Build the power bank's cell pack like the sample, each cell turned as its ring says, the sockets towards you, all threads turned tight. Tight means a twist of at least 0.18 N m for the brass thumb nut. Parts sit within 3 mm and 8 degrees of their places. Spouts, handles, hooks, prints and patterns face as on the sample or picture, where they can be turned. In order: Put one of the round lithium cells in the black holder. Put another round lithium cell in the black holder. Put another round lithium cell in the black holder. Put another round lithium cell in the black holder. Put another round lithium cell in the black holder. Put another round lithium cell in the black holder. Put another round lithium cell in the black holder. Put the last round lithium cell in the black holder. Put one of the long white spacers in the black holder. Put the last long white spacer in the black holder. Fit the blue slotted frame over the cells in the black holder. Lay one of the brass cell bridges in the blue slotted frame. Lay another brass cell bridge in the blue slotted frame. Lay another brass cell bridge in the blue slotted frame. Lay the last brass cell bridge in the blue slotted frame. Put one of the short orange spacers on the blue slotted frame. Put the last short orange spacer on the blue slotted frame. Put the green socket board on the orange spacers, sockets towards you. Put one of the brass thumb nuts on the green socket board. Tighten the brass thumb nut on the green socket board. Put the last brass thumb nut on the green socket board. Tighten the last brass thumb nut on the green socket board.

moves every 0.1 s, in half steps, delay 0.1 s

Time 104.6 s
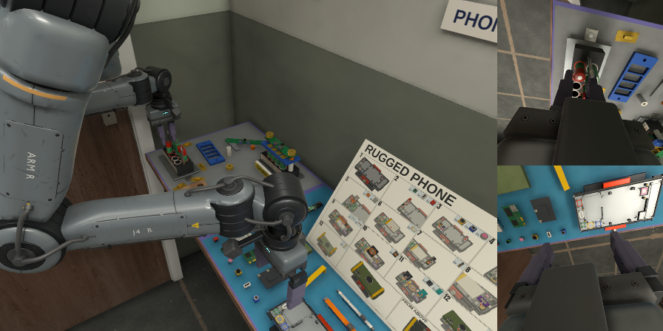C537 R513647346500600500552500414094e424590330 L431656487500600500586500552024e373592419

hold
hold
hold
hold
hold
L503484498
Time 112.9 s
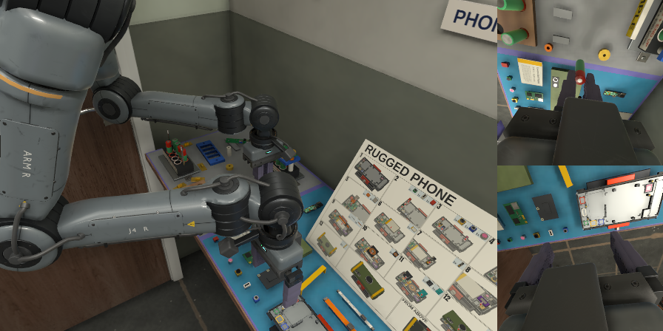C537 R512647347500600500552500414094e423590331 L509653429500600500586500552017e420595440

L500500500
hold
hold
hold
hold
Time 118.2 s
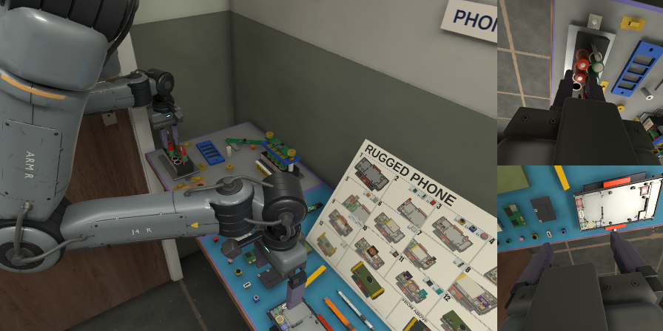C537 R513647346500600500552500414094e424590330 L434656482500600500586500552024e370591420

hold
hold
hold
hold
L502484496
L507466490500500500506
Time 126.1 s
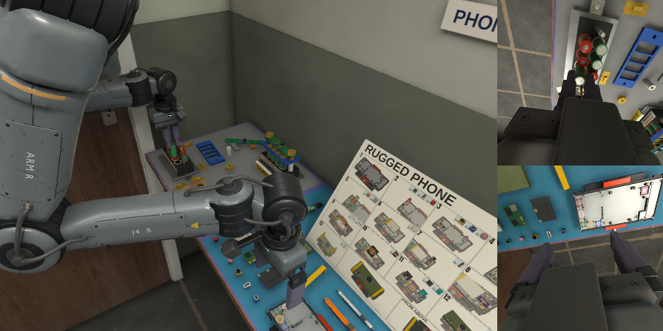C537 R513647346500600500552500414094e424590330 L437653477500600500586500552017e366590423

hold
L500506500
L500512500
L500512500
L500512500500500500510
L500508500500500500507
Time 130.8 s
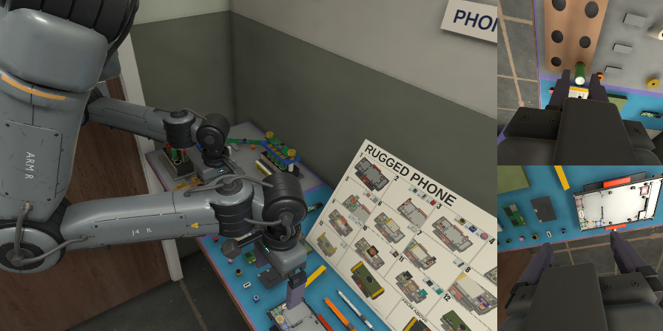C537 R513647346500600500552500414094e424590330 L479661421500600500586500552032e392598445

hold
hold
hold
hold
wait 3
L500482500
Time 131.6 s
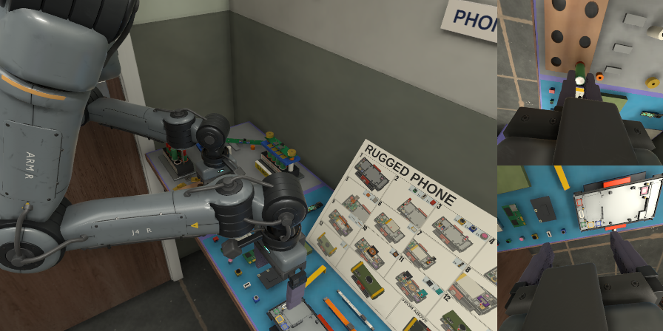C537 R513647346500600500552500414094e424590330 L479661421500600500586500552017e392598445

L499464506
L492450527
L485442552
L479438571
L475442579e464496498
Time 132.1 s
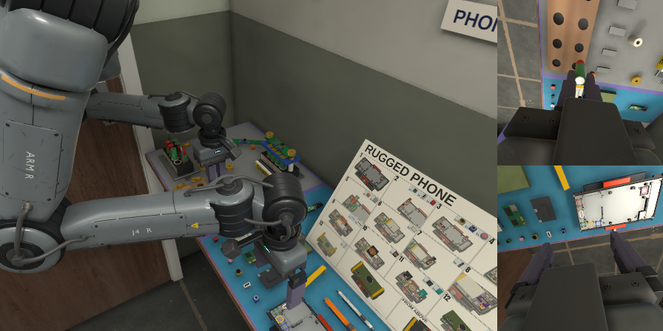C537 R513647346500600500552500414094e424590330 L477648429500600500586500552017e389598447

L469446581
L463450580
L456454580
L447456577
L438462571
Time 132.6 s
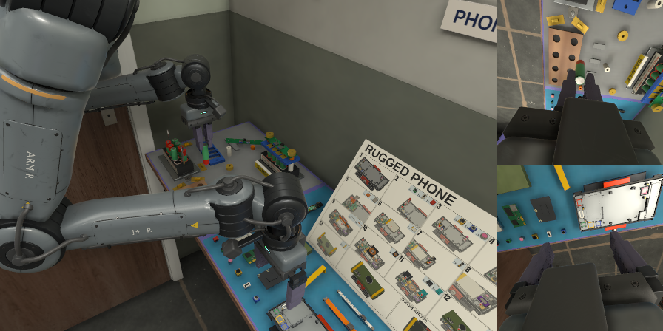C537 R513647346500600500552500414094e424590330 L466634451500600500586500552017e379597445

L431468568
L423482564
L420498557
L427520546
L444544535
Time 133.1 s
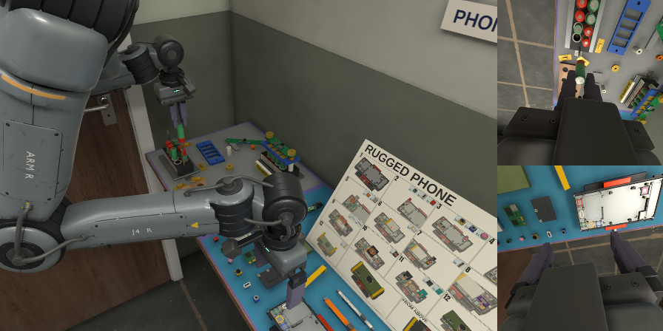C537 R513647346500600500552500414094e424590330 L446629469500600500586500552017e365592438

L471566518
L492576506
L501564502
L502544499
L502520499
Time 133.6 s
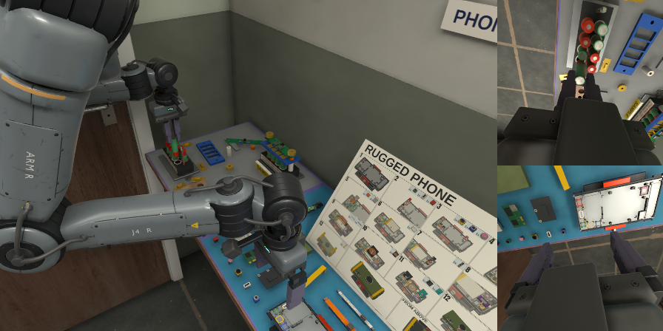C537 R513647346500600500552500414094e424590330 L440646472500600500586500552017e361590429

hold
L500500500
hold
L500502500
L502508499
L500516497
L499518498
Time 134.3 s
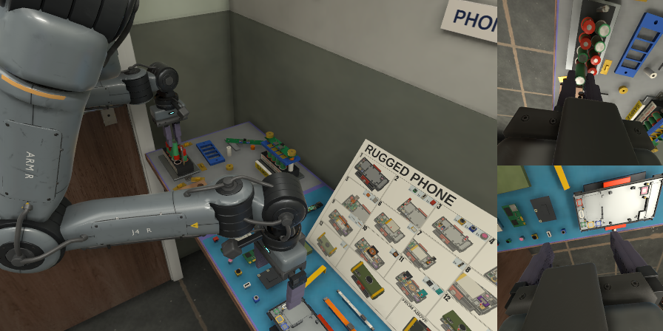C537 R513647346500600500552500414094e424590330 L440648472500600500586500552017e362590428

L500516500
L500514500
L500512500
hold
hold
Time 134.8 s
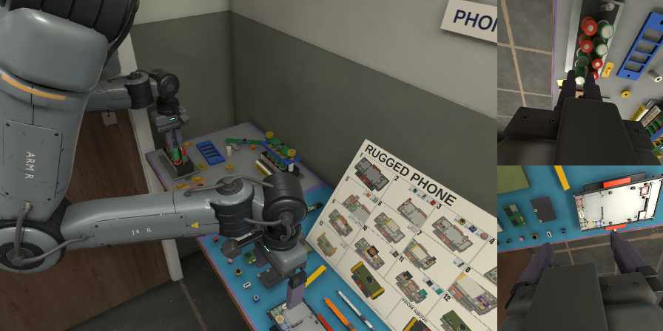C537 R513647346500600500552500414094e424590330 L440653472500600500586500552017e363590426

L500500500
hold
hold
L500506500
L500510500
L500512500
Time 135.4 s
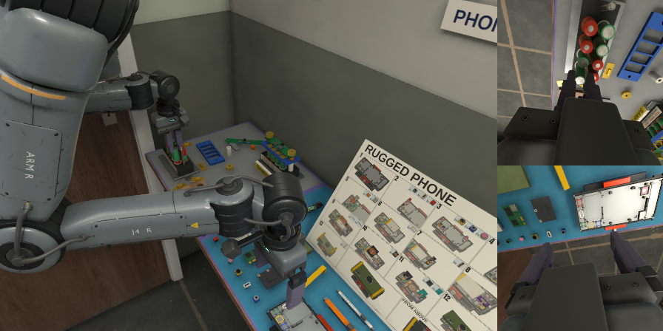C537 R513647346500600500552500414094e424590330 L440654472500600500586500552017e363590426

L500512500500500500510
L500506500500500500507
hold
hold
hold
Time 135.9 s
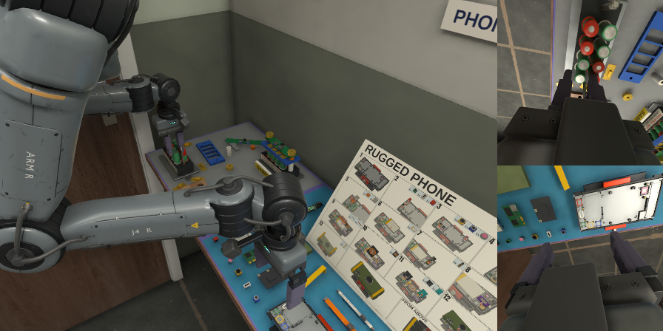C537 R513647346500600500552500414094e424590330 L440656472500600500586500552027e364590426

hold
hold
hold
hold
hold
L505488507
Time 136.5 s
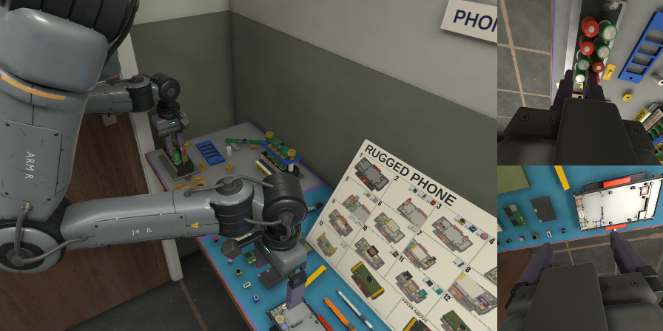C537 R513647346500600500552500414094e424590330 L440655472500600500586500552024e364590426

L510478517500500500506
L528482544
L547496567
L563506575
L570516571
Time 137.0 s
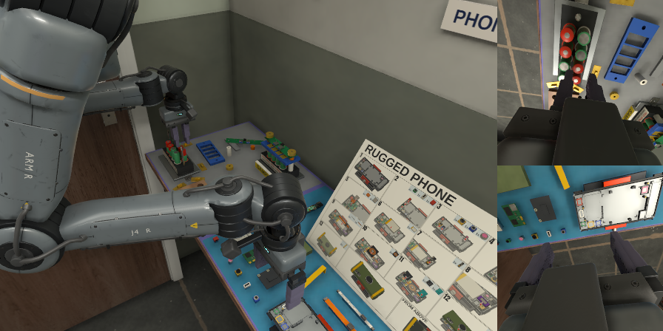C537 R513647346500600500552500414094e424590330 L446652481500600500586500552024e372594430

L579524557
L589530543
L591530529
L586526515
L566518507
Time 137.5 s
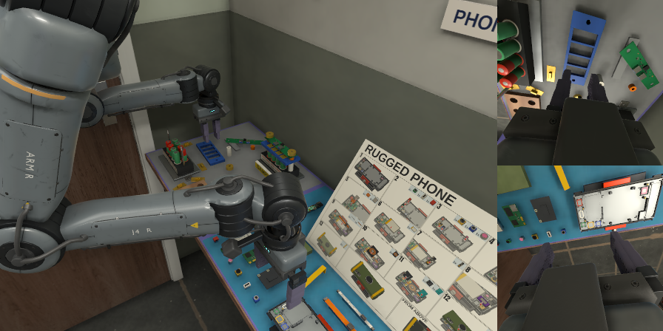C537 R513647346500600500552500414094e424590330 L469659496500600500586500552030e396598444

L544512503
L521506502
hold
hold
hold
